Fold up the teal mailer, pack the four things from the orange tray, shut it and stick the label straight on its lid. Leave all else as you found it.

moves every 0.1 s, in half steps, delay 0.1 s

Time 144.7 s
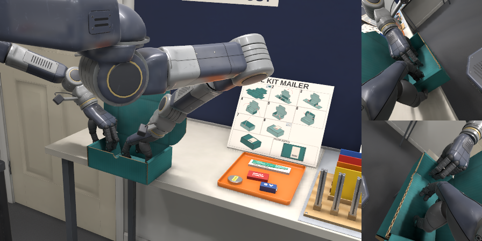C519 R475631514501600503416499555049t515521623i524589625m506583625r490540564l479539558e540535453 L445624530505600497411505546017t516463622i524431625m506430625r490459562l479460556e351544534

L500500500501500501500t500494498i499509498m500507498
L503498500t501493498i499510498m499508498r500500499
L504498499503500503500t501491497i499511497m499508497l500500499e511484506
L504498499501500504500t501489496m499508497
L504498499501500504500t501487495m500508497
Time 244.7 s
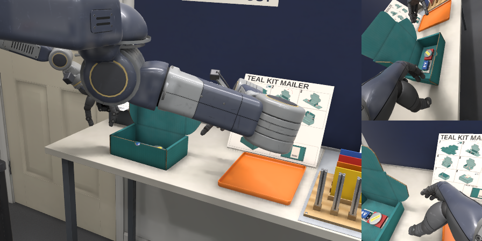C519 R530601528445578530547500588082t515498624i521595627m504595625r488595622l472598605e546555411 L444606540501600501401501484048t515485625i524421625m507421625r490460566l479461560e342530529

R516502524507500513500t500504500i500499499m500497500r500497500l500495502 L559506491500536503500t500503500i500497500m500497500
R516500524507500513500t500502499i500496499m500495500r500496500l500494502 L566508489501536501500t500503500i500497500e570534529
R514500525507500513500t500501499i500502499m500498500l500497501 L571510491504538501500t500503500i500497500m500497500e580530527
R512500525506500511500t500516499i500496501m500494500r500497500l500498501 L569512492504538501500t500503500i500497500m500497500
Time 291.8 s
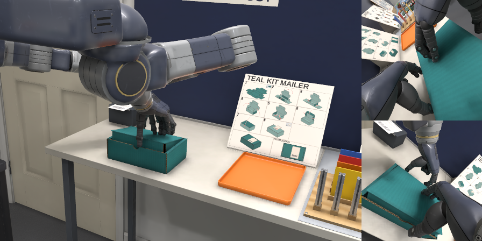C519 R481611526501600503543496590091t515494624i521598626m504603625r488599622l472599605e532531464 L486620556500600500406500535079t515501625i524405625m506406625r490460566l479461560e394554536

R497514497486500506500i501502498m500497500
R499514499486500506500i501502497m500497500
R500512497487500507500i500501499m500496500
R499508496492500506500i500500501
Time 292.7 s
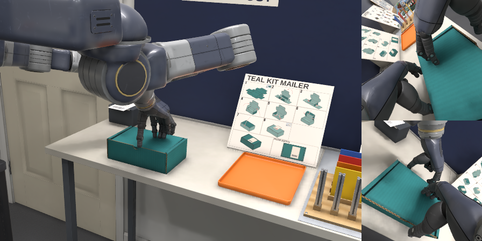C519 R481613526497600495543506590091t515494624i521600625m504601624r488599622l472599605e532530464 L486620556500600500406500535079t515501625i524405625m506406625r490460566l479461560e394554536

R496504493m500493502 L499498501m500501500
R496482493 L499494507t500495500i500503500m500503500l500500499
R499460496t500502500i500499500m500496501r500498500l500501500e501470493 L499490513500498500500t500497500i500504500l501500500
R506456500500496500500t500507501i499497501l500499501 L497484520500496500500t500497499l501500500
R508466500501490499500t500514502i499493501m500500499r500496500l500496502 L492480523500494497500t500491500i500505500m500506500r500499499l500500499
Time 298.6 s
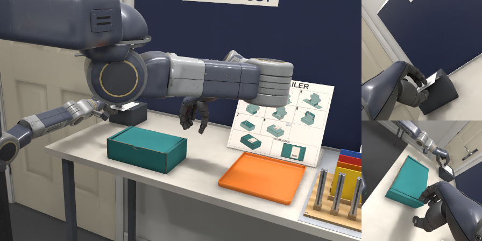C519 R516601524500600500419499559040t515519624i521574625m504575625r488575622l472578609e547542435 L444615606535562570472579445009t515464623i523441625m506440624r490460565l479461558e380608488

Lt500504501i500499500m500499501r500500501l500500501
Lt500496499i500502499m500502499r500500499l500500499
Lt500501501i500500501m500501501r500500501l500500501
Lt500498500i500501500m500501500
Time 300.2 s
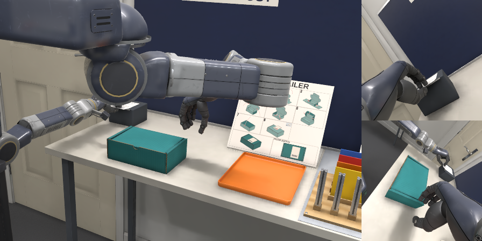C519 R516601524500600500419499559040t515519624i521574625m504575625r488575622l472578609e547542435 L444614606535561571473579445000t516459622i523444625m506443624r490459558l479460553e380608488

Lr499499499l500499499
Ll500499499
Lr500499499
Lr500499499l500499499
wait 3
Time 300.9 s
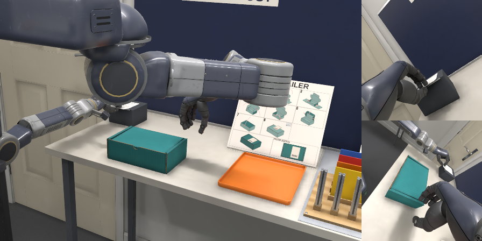C519 R516601524500600500419499559040t515519624i521574625m504575625r488575622l472578609e547542435 L444614606535561571473579445000t516458622i524445625m506443624r490458556l478458551e380608488

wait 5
L494500489
L488494478e483504486
L483484463e481508473
L478474454e480510466
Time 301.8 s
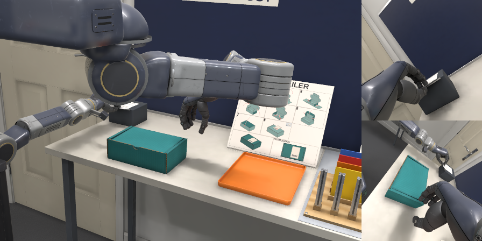C519 R516601524499600500419499559040t515519624i521574625m504575625r488575622l472578609e547542435 L442613602535562571473579445000t516457622i524445624m506445624r490458556l478458551e377609484

L478462451500502500500e480508463
L477454455
L477444455
R499500499 L477436452501500499500t501493498i498507498r500499500
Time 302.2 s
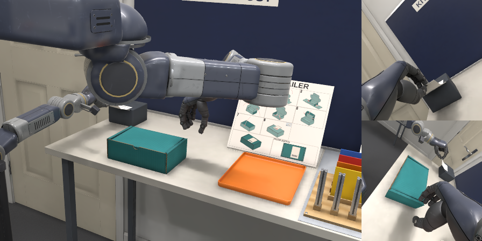C519 R516601524500600500419499559040t515519624i521574625m504575625r488575622l472578609e547542435 L437604593535562570472579445000t516456622i523446624m506445623r490458556l478458551e374610478

L482430449504500499500
L495430445504500499500
L522452438503500497500t502491497i499507497m499505498
L547478429
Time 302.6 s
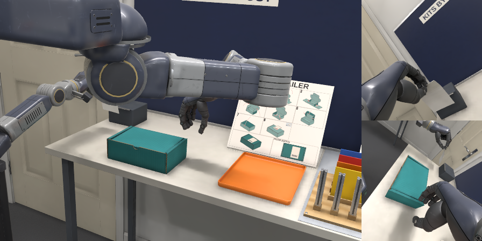C519 R516601523500600500419499559040t515519624i521574625m504575625r488575622l472578609e547542435 L435589581536559572473581447000t515457622i523447624m506445623r490457556l478458551e375612469

L566496424503500500500
L571502421
L573504420
L571502421501498499500
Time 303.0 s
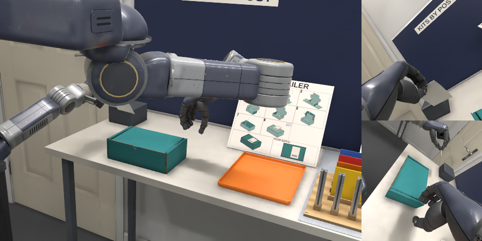C519 R516601523499600500419499559040t515519624i521574625m504575625r488575622l472578609e547542435 L452589562536559572473581448000t515457622i523447624m505446624r490457556l478458551e376612459

L573502423
L573502423501500499500
L573502423
L571502424501500499500
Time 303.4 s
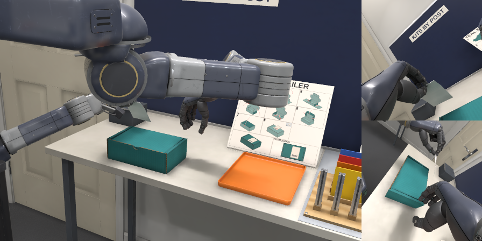C519 R516601523499600500419499559040t515519624i521574625m504575625r488575622l472578609e547542435 L469590544536558573474581448000t515457622i523447624m505446624r490457556l478458551e376612465

L559502434e515496576
L543502450501500499500e521494568
L521500473e516496538
Le507498513
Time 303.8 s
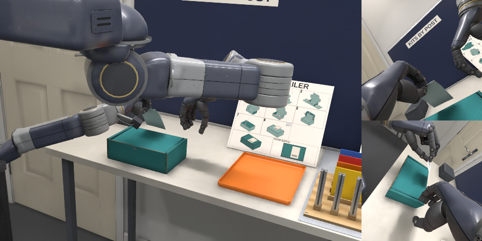C519 R516601524499600500419499559040t515519624i521574625m504575625r488575622l472578609e547542435 L479591533536557574475582449000t515457622i523447624m505446624r490457556l478458551e379611476

hold
hold
L497500500
hold
L499500501
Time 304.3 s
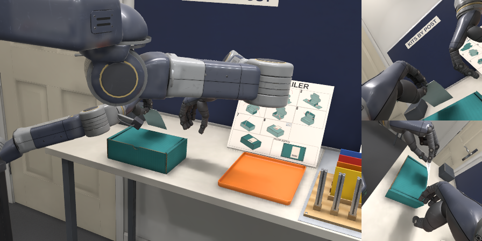C519 R516601523499600500419499559040t515519624i521574625m504575625r488575622l472578609e547542435 L479591533537557573475582449000t515457622i523447624m505446624r490457556l478458551e379611478

L497502503
hold
hold
hold
L496502493500498500500
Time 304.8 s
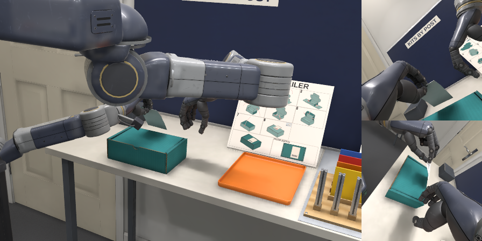C519 R516601523499600500419499559040t515519624i521574625m504575625r488575622l472578609e547542435 L479591533536557573475582449000t515457622i523447624m505446624r490457556l478458551e379611477

L493508490500496500500
L494518492
L494524492
L491526483
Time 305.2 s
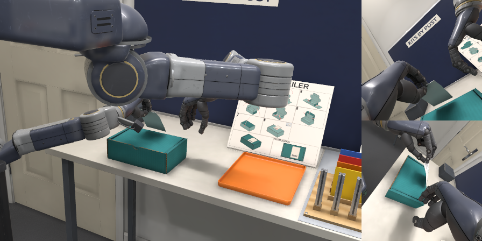C519 R516601523499600500419499559040t515519624i521574625m504575625r488575622l472578609e547542435 L478593532535557574475582448000t515457622i523447624m505446624r490457556l478458551e379611476

R493500501 L488526478t501490496i498507497
R479502510 L487528476
R463504517 L488530478
R449506526 L490532482
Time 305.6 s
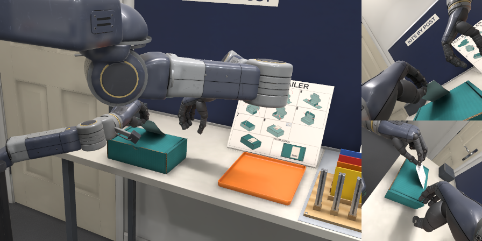C519 R514601525499600500419499559040t515519624i521574625m504575625r488575622l472578609e546543436 L476600528535558574476582448000t515457622i522447624m505446624r490457556l478458551e376612467

R441510532e486494543 L490532485
R438510532e484496545 L491532489
R440508530e482502544 L493530490
R447508526500502500500 L496524493
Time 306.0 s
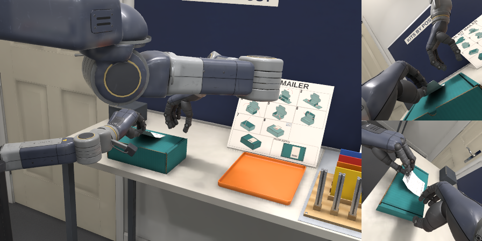C519 R503604531500600500419500559040t515519624i521574625m504575625r488575622l472578609e544542444 L475607524535557574476582448000t515457622i522447624m505446624r490457556l478458551e373611458

R461506520 L497518494
R479502510
L497502497
hold
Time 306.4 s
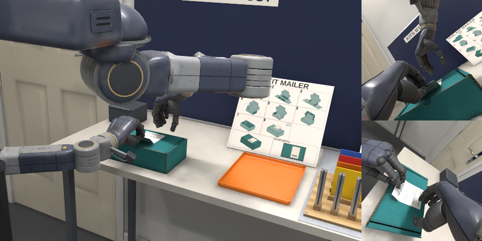C519 R494605536500600500419500559040t515519624i521574625m504575625r488575622l472578609e541543451 L474611523535558574476582448000t515457622i522447624m505446624r490457556l478458551e373611456

hold
hold
hold
L499498499
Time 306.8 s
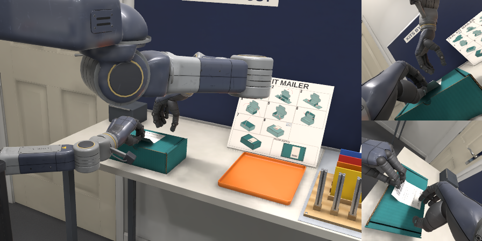C519 R494605536500600500419500559040t515519624i521574625m504575625r488575622l472578609e541543451 L474611523535557574476582448000t515457622i522447624m505446624r490457556l478458551e373611455

L499496499
hold
L497498497
hold
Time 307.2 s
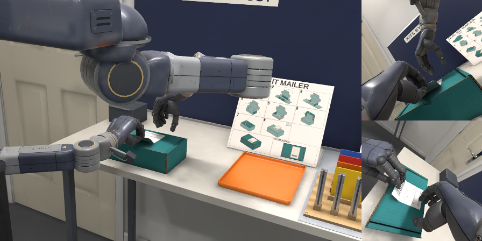C519 R494605536499600500419500559040t515519624i521574625m504575625r488575622l472578609e541543451 L474611523535558574476582448000t515457622i522447624m505446624r490457556l478458551e373611456

hold
R475508509
R452520518
R444532520e476510538
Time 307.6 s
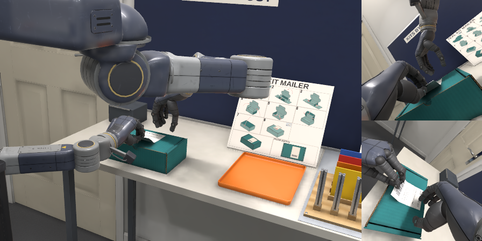C519 R493606537499600500419499559040t515519624i521574625m504575625r488575622l472578609e540544452 L474611523535557574476582448000t515457622i522447624m505446624r490457556l478458551e373611455

R452538520
R472534512
R489528500 Lt501491497m501504499
R499518499501498499500
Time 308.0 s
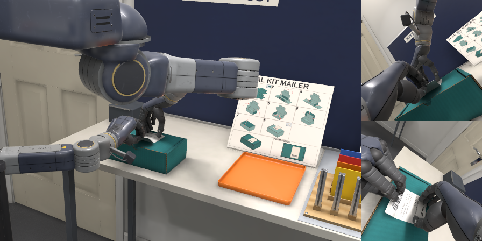C519 R483614541499600500419500559040t515519624i521573625m504574625r488575622l472578609e536547459 L474611523535558574476582448000t515457622i522447624m505446624r490457556l478458551e373611455

R500516497t500501500i500501500 Lt500494498i500505498m500503499
L499498501t500498499i500502499m499501499
Ri500502500 Lt500500499i499500500m499500500
Rt499502500m500502501 L497496500500502500500t500501500i499498500m499498500
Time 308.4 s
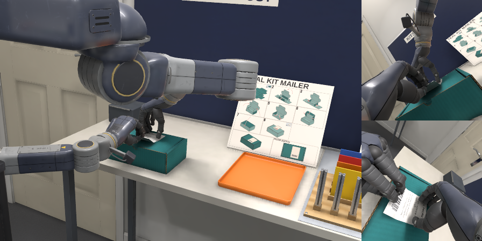C519 R483614541500600501419499559040t515518624i521573625m504573624r488575622l472578609e535547459 L474611523535557574476582448000t515458623i523446624m506446624r490457556l478458551e373611455

Ri501502501 Lt500499500i500499500m500499500
Ri501502501m500503502 L496498499t500501500i500499500m500498500
Rt499503501 L497498500t500506500i500495500m500495500r500501501l500500501
Rm500503502 Lt500510501i501493501m500494501r500502503l500502504
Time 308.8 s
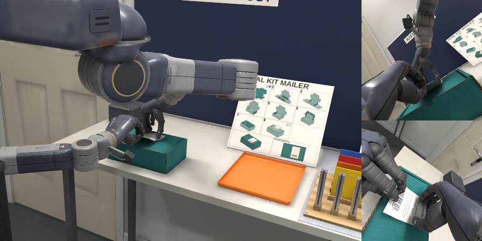C519 R483614541500600501419499559040t516518624i521574625m504573625r488575622l472578609e535547459 L474610523536557574475582448000t515459623i522445624m505444624r490457556l478458551e372611454

Rt499503500i500502500 Lt500511502m501495501r500503504l500501503
Rm500503501 Lt500510502i501496501m501497501r500501506l501502505
Rm500504501 L497498497t500508501i501497500m501497500r500501504l501500503
L494498489m500498500l500500503
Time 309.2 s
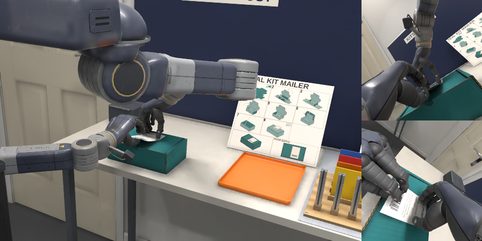C519 R483614541500600501419500559041t516519625i521575625m504573625r488575622l472578609e535547459 L474610523536557574475582448019t516472625i523437626m506438625r490460562l478460556e372611454

Rt498503500m500504502 L488496478499502501500t499505500i500498500m500497500r500500502l500500502
L483494463r500500502
Rm500505502 L480494461497500500500t499500500i500497500m500497500r500500502
L481492459t500497500r500500502l501500501
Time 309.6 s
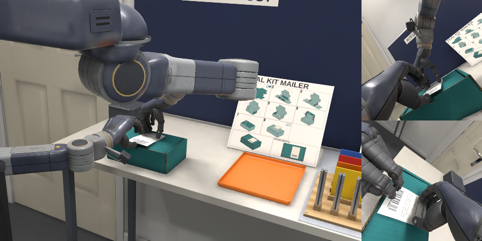C519 R483614541500600501419500559041t515519625i521575625m504574625r488575622l472578609e535547459 L471609517536558573474581448027t515477625i523435625m506434625r490460564l478460558e369609446

Rt498503499i500499500 L480492461496498501500t500498500i500497500m500498500
L480490463494500503500
L484488470496500501500m500499500l500501501
Rm500505502 L491492483
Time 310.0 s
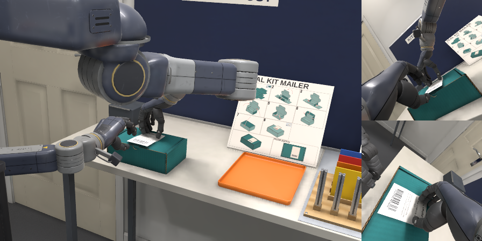C519 R483614541500600501419499559040t515519624i521575625m504574625r488575622l472578609e535547459 L467608509535561571473579445027t515475625i524432625m506432625r490460566l479460559e366606440

Rt498503500i500499500 L496498496499500501500
Rm500506502 L499500501
Ri500498500
R499512496 L496500504t500501500i500499500m500498500
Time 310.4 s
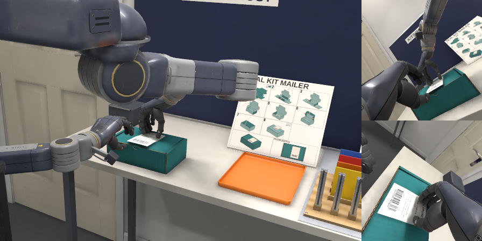C519 R483614541500600501419499559039t515520624i521575625m504574625r488575622l472578609e535547459 L466607507534562571473579444028t515475625i523432625m506432625r490460566l479461560e365605438

R497496492i499498500 L478496514497500500500
R493480482 L456490525494500503500t500503500i500497500m500497500e481478459
R481484465t501499500i500501500e514478483 L435484535493500504500t500503500e478468445
R475500451t502498500m500497499e515486479 L423482542490500504500t500503500i500497500m500498500
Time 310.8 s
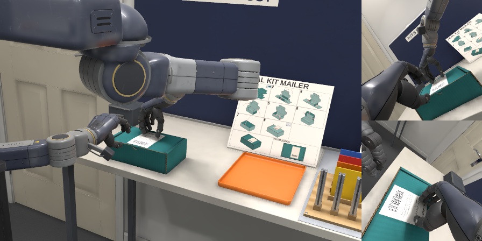C519 R482612539500600500419500559039t513522624i520573625m504579627r488575622l472578609e537545457 L460606512533565569471576442032t515476625i523430625m506429625r490460566l479461560e361601431

R481518465m500496499e508502486 L417482545489500506500t500504500i500497500m500497500
R494524489t501498500m500496499 L417482548489498506500i500497500m500497500
R499508499 L420484550490498504500t500504500i500496500m500496500e493486482
R500492494m500499500 L424484546490500504500t500502500i500498500m500498500e475502514
